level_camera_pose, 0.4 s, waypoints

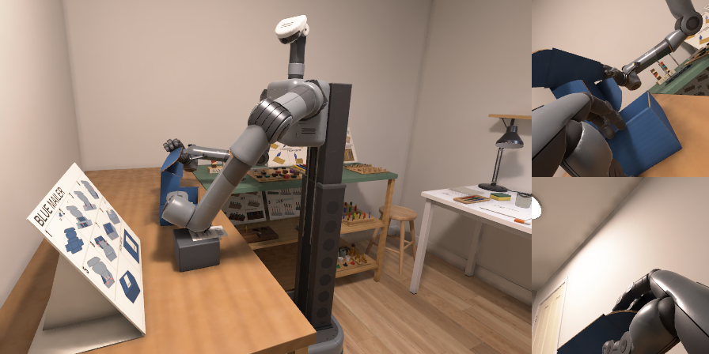R -360 221 1228, 21 1 -98, -50 -86 -11, 33, tips 17 22 124, 26 71 124, 6 72 124, -15 72 121. L -279 391 962, -20 78 59, 24 62 -75, 64, tips 17 -6 124, 27 -88 124, 6 -87 124, -16 -87 121. Base. Camera 452, 1 25 97, 100 -4 0
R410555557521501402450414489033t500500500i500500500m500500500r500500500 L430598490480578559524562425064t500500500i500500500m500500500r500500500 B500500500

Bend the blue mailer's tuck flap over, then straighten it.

R409556557521501402449415489018t500507499i500493500m500491500r500491500 L431602490481581555525558423049i497532495m500497501
